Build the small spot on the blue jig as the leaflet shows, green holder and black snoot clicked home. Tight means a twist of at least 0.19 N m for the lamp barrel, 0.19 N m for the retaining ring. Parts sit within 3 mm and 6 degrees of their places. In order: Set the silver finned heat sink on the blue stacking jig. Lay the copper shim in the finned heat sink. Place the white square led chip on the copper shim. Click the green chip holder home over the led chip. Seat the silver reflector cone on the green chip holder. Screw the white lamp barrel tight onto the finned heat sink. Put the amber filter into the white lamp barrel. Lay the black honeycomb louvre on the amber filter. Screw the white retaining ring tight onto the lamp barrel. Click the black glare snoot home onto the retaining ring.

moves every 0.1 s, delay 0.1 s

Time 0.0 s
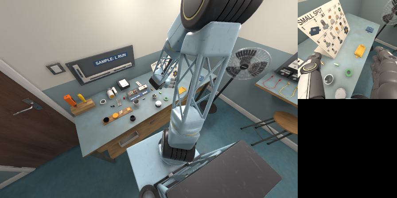C552 R542650421539559570589495455152t500408676i530590678m500590678r470590678e536506323

hold
Ri500503499r500503499
Ri500513494r500513494
Ri500520490r500520490
Ri500527483r500527483
Ri500521485r500521485
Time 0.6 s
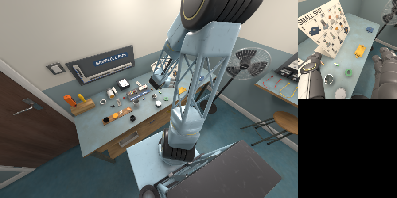C552 R542650421539559570589495455152t500408676i530606671m500590678r470606671e536506323

Ri500513490r500513490
Ri500507494r500507494
hold
hold
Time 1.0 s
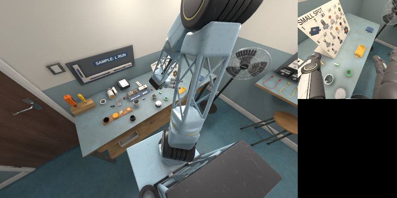C552 R542650421539559570589495455152t500407676i530624658m500590678r470624658e536506323

B500500502
B500500507
B499500513
B498500520
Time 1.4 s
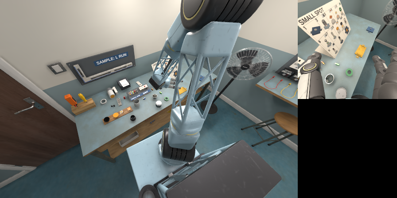C552 R542650421539559570589495455152t500407676i530625657m500590678r470625657e537506323

B498500527
R499500500 B498500534
B498500541
B497500546
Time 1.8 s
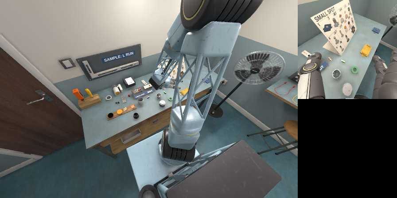C552 R541650421539559570589495455152t500407676i530625657m500590678r470625657e537506323

B497500552
B497500557
R499500500 B496500562
B496500566
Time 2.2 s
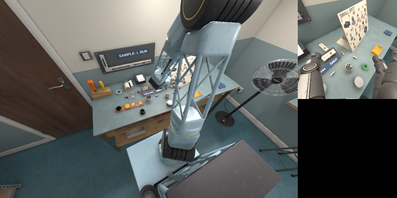C552 R541650421539559570589495455152t500407676i530625657m500590678r470625657e537506323

B496500570
B496500573
B495500576
R500499499 B495500579
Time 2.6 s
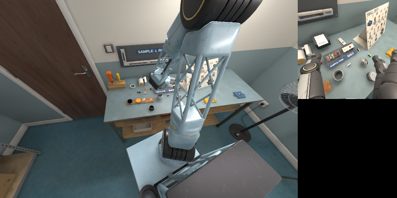C552 R541650421539559570589495455152t500407676i530625657m500590678r470625657e538506324

B495500581
B495500582
B495500582
R500500500 B495500582
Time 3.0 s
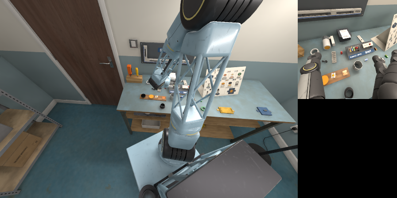C552 R541650421539559570589495455152t500407676i530625657m500590678r470625657e538506323

B495500582
B495500581
B495500579
B495500577
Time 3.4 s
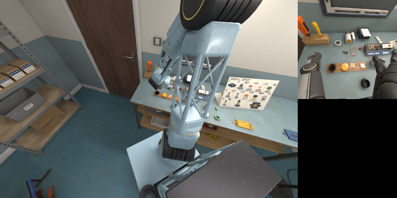C552 R541650421539559570589495455152t500407676i530625657m500590678r470625657e538506324

B495500574
B495500571
B496500567
B496500562
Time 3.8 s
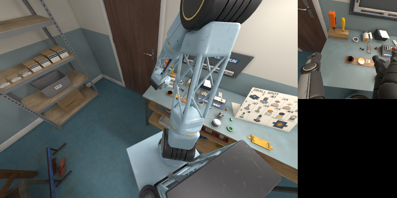C552 R541650421539559570589495455152t500407676i530625657m500590678r470625657e537506324

B496500557
R501500500 B496500552
B497500546
R501500500 B498500540
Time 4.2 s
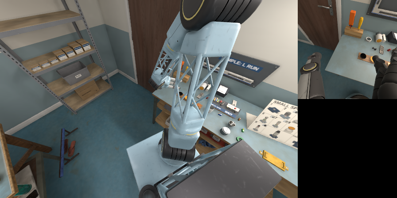C552 R541650421539559570589495455152t500407676i530625657m500590678r470625657e537506324

B498500534
B498500528
B498500521
B499500514
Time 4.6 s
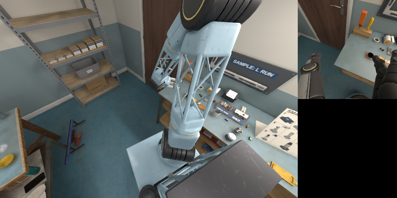C552 R541650421539559570589495455152t500407676i530625657m500590678r470625657e537506323

R501500500 B500500507
B497500502
B488500500
B476500499
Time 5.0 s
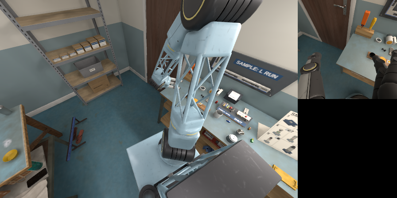C552 R542650421539559570589495455152t500407676i530625657m500590678r470625657e536506323

B464500500
B454500501
B446500502
B439500502
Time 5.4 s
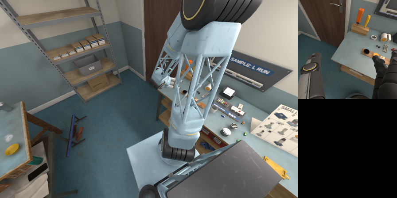C552 R542650421539559570589495455152t500407676i530625657m500590678r470625657e535506325

B434500501
B432500501
B433500500
B436500500
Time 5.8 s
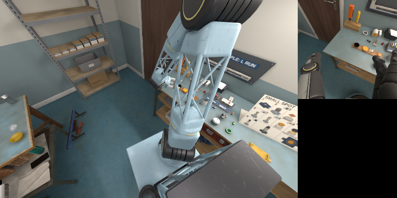C552 R542650421539559570589495455152t500407676i530625657m500590678r470625657e535506326

B441500500
B448500500
B457500500
B468500500
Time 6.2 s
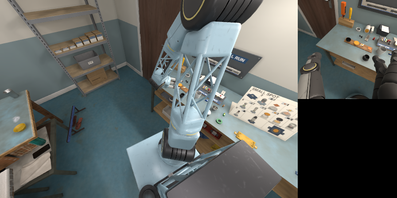C552 R541650421539559571589495455152t500407676i530625657m500590678r470625657e535506326

B479500500
hold
B498500495
B500500488
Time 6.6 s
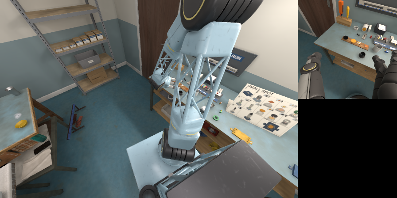C552 R541650421539559571589495455152t500407676i530625657m500590678r470625657e536506323

B498500479
R502499499 B498500471
B497500464
B497500457
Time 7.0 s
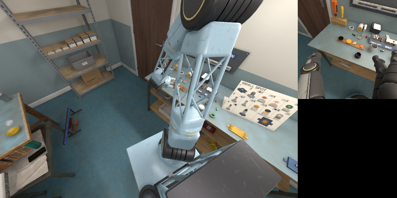C552 R542650421539559570589495455152t500407676i530625657m500590678r470625657e535506323

R501500500 B496500450
R501500500 B495500444
B494500439
B494500434
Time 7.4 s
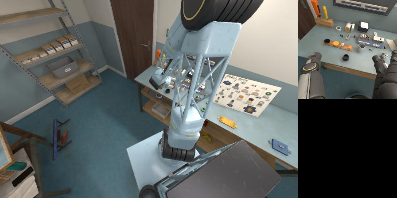C552 R542650421539559570589495455152t500407676i530625657m500590678r470625657e535506323

B494500429
R501500500 B494500425
B493500423
B493500421
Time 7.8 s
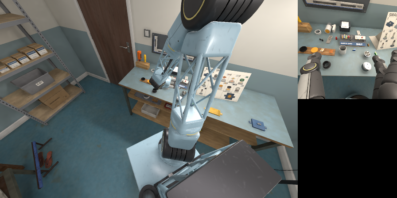C552 R542650421539559570589495455152t500407676i530625657m500590678r470625657e535506323

B493500420
B493500419
B493500420
B493500421
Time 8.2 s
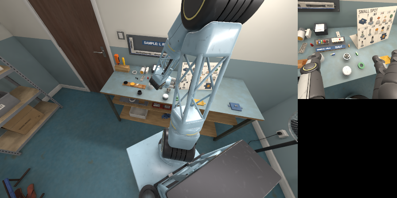C552 R542650421539559570589495455152t500407676i530625657m500590678r470625657e535506323

B493500423
B493500426
B494500430
B494500435
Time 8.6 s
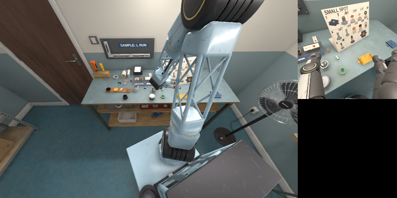C552 R542650421539559570589495455152t500407676i530625657m500590678r470625657e535506323

R499500500 B495500441
B495500447
B496500453
B496500460
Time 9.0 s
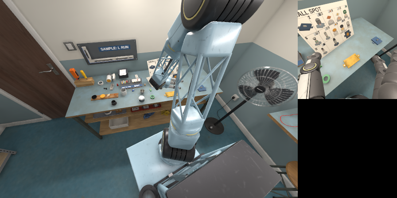C552 R542650421539559570589495455152t500407676i530625657m500590678r470625657e535506323

B497500467
R499500500 B498500475
B499500483
R498500500 B499500492
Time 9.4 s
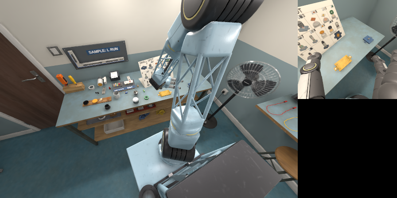C552 R542650421539559570589495455152t500407676i530625657m500590678r470625657e536506323

hold
hold
hold
hold
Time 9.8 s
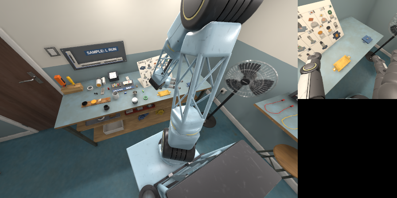C552 R542650421539559570589495455152t500407676i530625657m500590678r470625657e536506323

R500500500499499503500t500504500m500496500
R499500500497498506500t500507500m500493500
R498500499494497510500t500510500m500491500
R495500498491496513500t500510499m500491499
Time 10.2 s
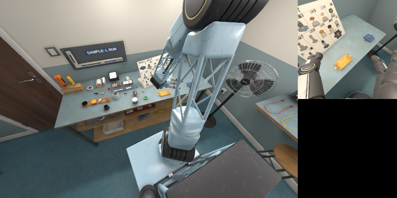C552 R541650421534564569590499457147t500413676i530625657m500584679r470625657e537505321

R491500498491495516500t500509499m500490499
R489502498491495517500t500508500m500490500
R487504497490496518500t500507500m500490500
R484505496490497519500t500506500m500489500
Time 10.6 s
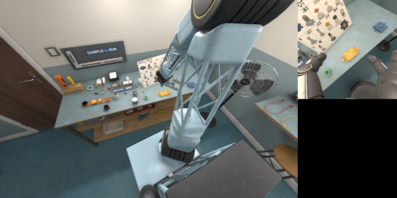C552 R537651420514578562591514462124t500424676i530625657m500571678r470625657e538503312

R484504496492500517500t500507500m500489500
R486504497494503515500t500507500m500489500
R486504498495505514500t500508499m500489500e493501504
R488505497494506514500t500508499m500489500e491501505
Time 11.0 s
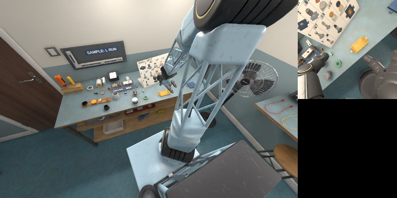C552 R530653418496585553585531458103t500432676i530625657m500558678r470625657e539503311

R483505497492511519500t500509500m500495500
R481507496490517522500t500509500m500496500
R481508496489521524500t500509500
R480508495487525525500t500509500
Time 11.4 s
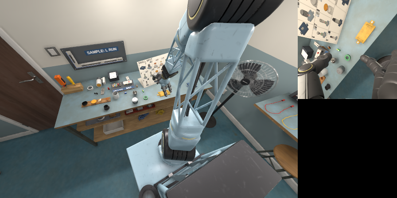C552 R522656417481587545564546438085t500441676i530625657m500550678r470625657e536503314

R480507495485527526500i500498502m500485498r500498502
R479508496484528526500t500501500i500500501m500499500r500500501
R479509496482530526500t500502500
R478509496480530526500
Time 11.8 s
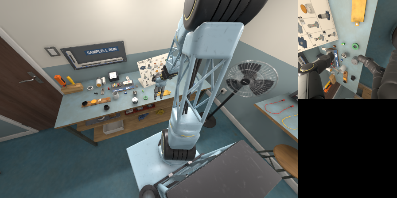C552 R513659414465586537514544411073t500447676i530625657m500544677r470625657e535505320

R477510495478530525500
R477511495476530524500i500501499r500501499
R476511494474529524500m500501500
R477511495473529524500
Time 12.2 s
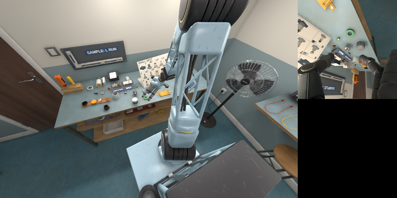C552 R503663412450582528461508408076t500449676i530623658m500548678r470623658e535508329

R477512495471529523500i500502498r500502498
R477513495469528521500e505515530
R477513495468528520500
R479513495468528518500
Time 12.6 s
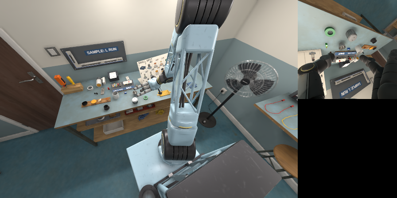C552 R492668410435574519433456440076t500449676i530623659m500548678r470623659e536514340

R479514495467528516500
R478514495466529514500
R479514495466529512500
R481515495466529510500
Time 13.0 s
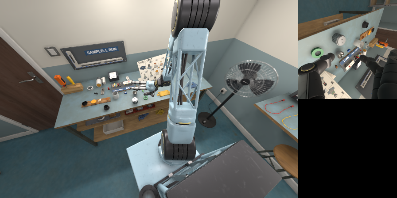C552 R483673408426566514433425501076t500449676i530623659m500548678r470623659e535520351

R483515495465530508500
R484515496465530507500
R486515496465530507500
R488515497465531507500
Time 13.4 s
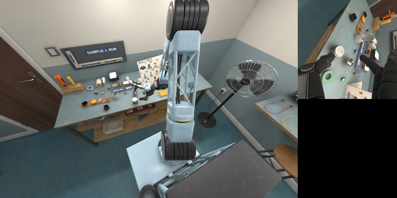C552 R476680406425565513456436563076t500449676i530623659m500548678r470623659e532525358

R491515498465530507500
R493515498466529507500
R495514499467528506500
R496511499474523505500
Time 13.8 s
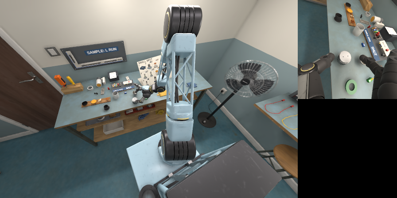C552 R472686405424564513498477597076t500449676i530623659m500548678r470623659e531530364

R497507499483516503500
R499504499491508501500
hold
R501500500500500500500
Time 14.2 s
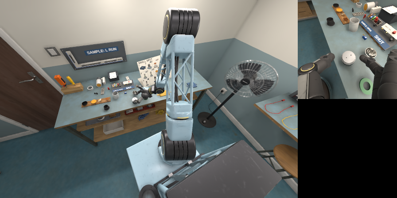C552 R471689405425564514518500598076t500449676i530623659m500548678r470623659e531532367

hold
R500500500
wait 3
R500506502
R499513504
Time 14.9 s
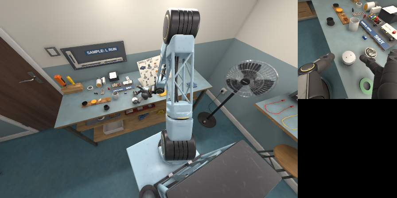C552 R471689405425564514518500598076t500449676i530623659m500548678r470623659e531532367

R496521505
R494525504
R492524503
R491520502
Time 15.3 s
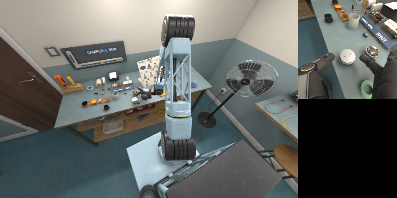C552 R470697406425564514518500598076t500449676i530623659m500548678r470623659e530539373

R493513501
R497507500
hold
R500500500
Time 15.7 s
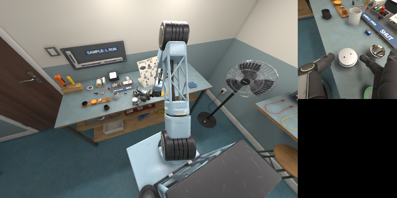C552 R467703407425564514518500598076t500449676i530623659m500548678r470623659e529544378

Rt500502500i500502498m500498500r500502498
Rt500505500m500495500
Rt500508500m500491500
Rt500511500m500490500
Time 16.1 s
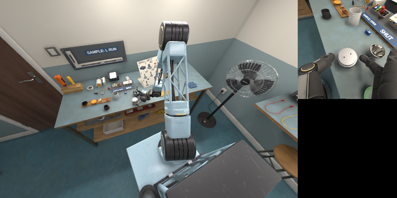C552 R467703407425564514518500598073t500450676i530622659m500547678r470622659e528544378

Rt500512500m500489500
Rt500504500m500499500
Rt500502499i500502498m500495499r500502498
Rt500504499i500498502m500490498r500498502
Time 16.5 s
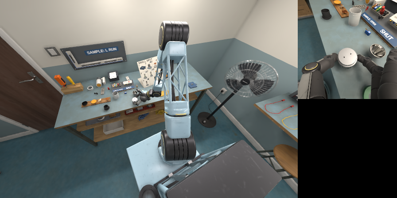C552 R467703407425564514518500598055t500460676i530622660m500538678r470622660e528544378

Rt500507498i500494505m500487497r500494505
Ri500492506m500489498r500492506
Rt500508499i500492506m500488498r500492506
Ri500494504r500494504
hold
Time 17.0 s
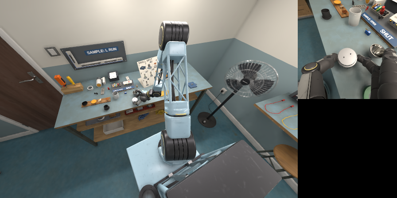C552 R467703407425564514518500598052t500460676i530611668m500536678r470611668e528544378

Rm500489498
R500497500t500507499i500503498m500490498r500503498
R501493500t500506499m500491498r500503498
R507487502499502499500i500504498
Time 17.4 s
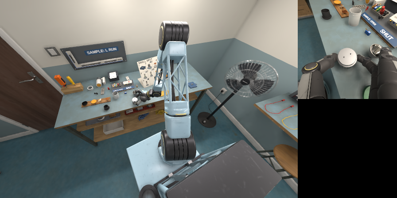C552 R467703407425564514518500598052t500460676i530604673m500536678r470604673e528544378

R516483506498504498500m500492498
R531481511497508496500r500504497
R543483516496511495500t500505499i500501499
R550486519496513494500i500499500r500505497
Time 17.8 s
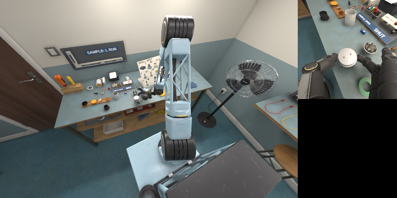C552 R474697410428567517524502597053t500460676i530607671m500536678r470604673e531537372

R551489520496514494500
R551490520496514494500i500497502m500492499r500506496
R552491520496514494500i500496502
R552492520497515495500
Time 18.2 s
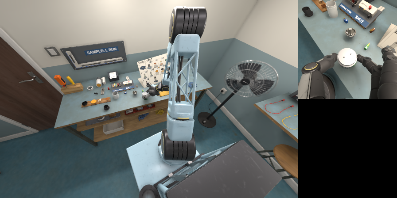C552 R495692418438574526543505590053t500460676i530606671m500536678r470608671e537530364

R552492520498515495500
R551493519498515495500i500498501r500503498
R551493519498515495500
R552494520499516496500
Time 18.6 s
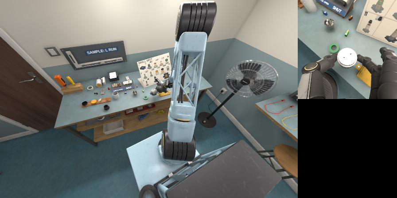C552 R517689427450579535562505579053t500460676i530602673m500536678r470608670e541527360

R552495520500516496500
R552495519501516496500
R551495519501516497500
R551496519501516498500
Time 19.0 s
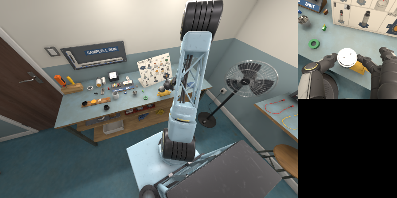C552 R540687435463582544578502562053t500460676i530601674m500536678r470610669e545526358

R552497520502516498500
R552497520503516498500
R551497519503516498500
R551497520504516498500
